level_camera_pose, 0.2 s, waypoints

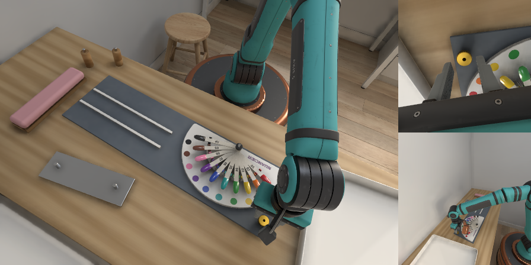R 208 599 157, 0 100 0, -90 0 43, 37. Camera 653, 6 84 54, 100 -7 0
R552650289500600500410500543037

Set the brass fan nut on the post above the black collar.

R552656289500600501410499543037
